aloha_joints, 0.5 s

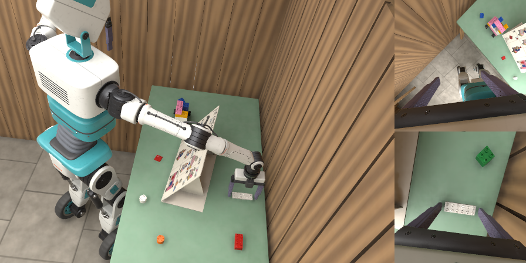R joints 74 73 -122 42 -54 57 -76, 336 -711 756, 0 0 -100, 58 -82 0, 114. L joints 111 35 -60 119 -51 115 -82, 272 137 1195, 0 0 -100, 0 -100 0, 128. Torso joints 385. Base. Camera -621 -1004 2182, 58 36 -74, 62 -78 11
[1.945, 0.606, -1.049, 2.069, -0.889, 2.005, -1.436, 1.00, 1.295, 1.265, -2.136, 0.729, -0.941, 0.991, -1.322, 0.89, 0.385, 0.000, 0.000, 0.000]

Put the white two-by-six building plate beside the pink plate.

[1.945, 0.606, -1.049, 2.069, -0.889, 2.005, -1.436, 1.00, 1.281, 1.260, -2.133, 0.721, -0.931, 0.984, -1.327, 0.57, 0.385, 0.000, 0.000, 0.000]
